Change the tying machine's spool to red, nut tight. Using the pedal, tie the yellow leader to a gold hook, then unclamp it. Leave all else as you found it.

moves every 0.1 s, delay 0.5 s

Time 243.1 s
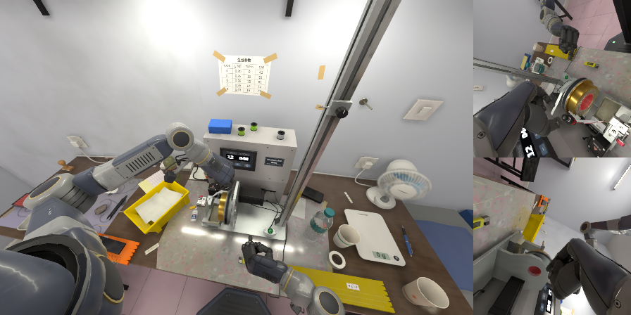C543 R507640298469521593405493470000t521544580i517548624m506543575r490540566l478539559e579615191 L479615336503594535409488539012t515473624i515434625m506456574r490460566l479461560e394582290 E505544

hold
hold
hold
hold
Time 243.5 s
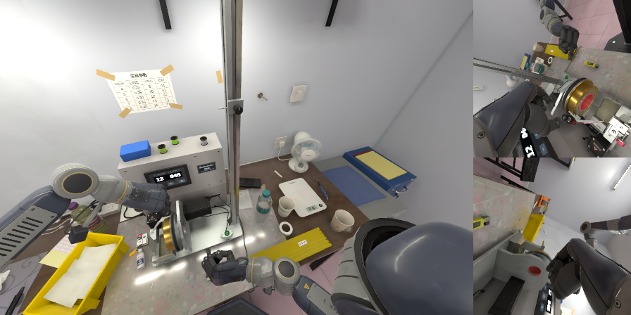C541 R477641294432521570427493432000t521544580i517548624m506543575r490540566l478539559e588615228 L436616316488594533401488496012t515473624i515434625m506456574r490460566l479461560e378582238 E479542

hold
B500501501
B498504508
B496511520
B493519533
B490526545
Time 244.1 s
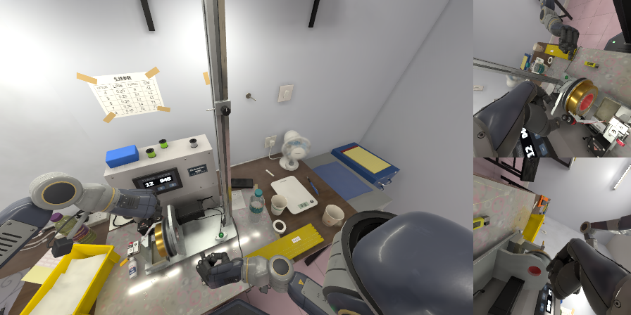C541 R474641293429521568430493429000t521544580i517548624m506543575r490540566l478539559e588615231 L432616313486594533401488492012t515473624i515434625m506456574r490460566l479461560e378582233 E477541

B487531555
B485535563
B483538569
B482540573
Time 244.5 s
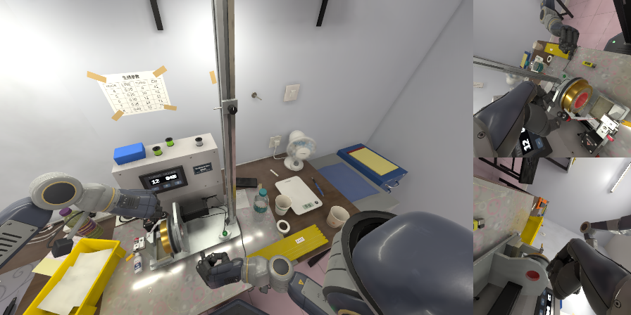C541 R474641292429521567430493429000t521544580i517548624m506543575r490540566l478539559e588615230 L432616313486594532401488492012t515473624i515434625m506456574r490460566l479461560e377582234 E477541

B482541574
B482540572
B483537568
B486534561
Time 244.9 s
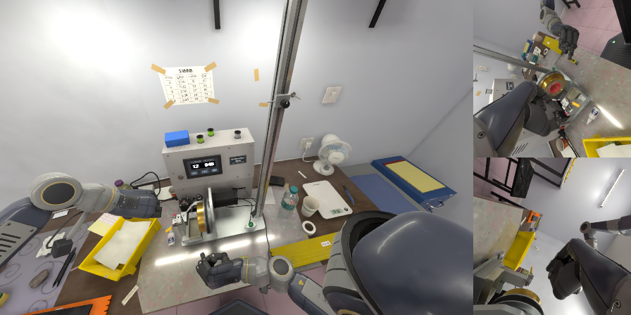C541 R474641292429521567430493429000t521544580i517548624m506543575r490540566l478539559e590615230 L432616313486594532401488492012t515473624i515434625m506456574r490460566l479461560e380582237 E477541

B488529553
B490523542
B493517531
B497510518
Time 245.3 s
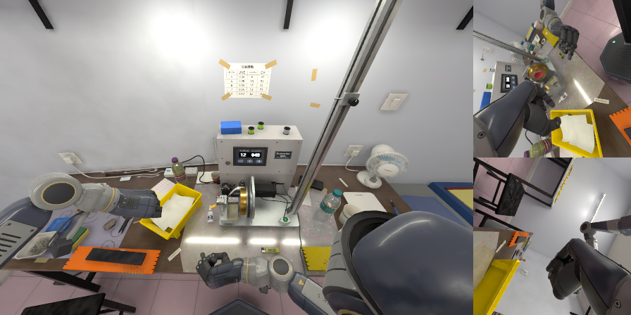C541 R475641292429521568430494429000t521544580i517548624m506543575r490540566l478539559e591615230 L433616313487594533401488492012t515473624i515434625m506456574r490460566l479461560e380582238 E477541

B500503507
B505501508
B511502518
R499500500 B517504529
